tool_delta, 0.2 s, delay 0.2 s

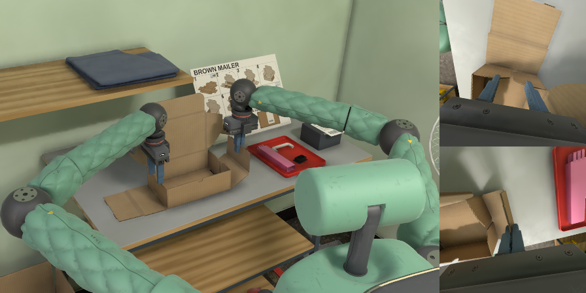R 108 863 1562, -1 100 0, 87 1 50, 2. L -158 889 1409, 4 100 3, -52 -1 85, 53. Base. Camera 972, 2 48 88, 100 -5 0

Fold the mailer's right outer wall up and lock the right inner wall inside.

R501435476464500500498 L500501511499500500499
